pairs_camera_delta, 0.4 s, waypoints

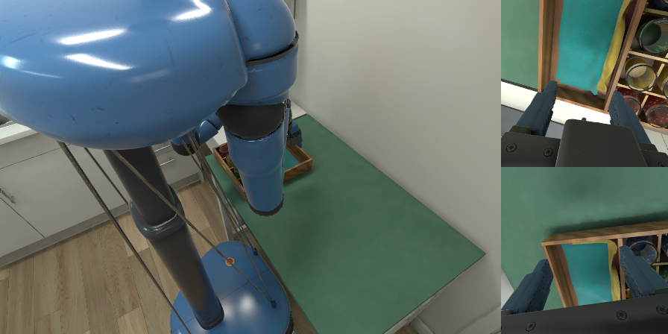R 143 -63 1079, 24 60 76, -84 53 -15, 86. L 44 -186 1208, 25 60 76, -84 53 -14, 69. Base. Camera 920, -7 -70 -71

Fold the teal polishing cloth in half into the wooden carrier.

R: position x=+39 y=+46 z=-62 rotation rx=+0.4 ry=+0.6 rz=-0.4 grip=+8 | L: position x=+37 y=+42 z=-58 rotation rx=+0.0 ry=+0.3 rz=-0.3 grip=+25 | base forward=+0 left=+0 turn_left=+0.0
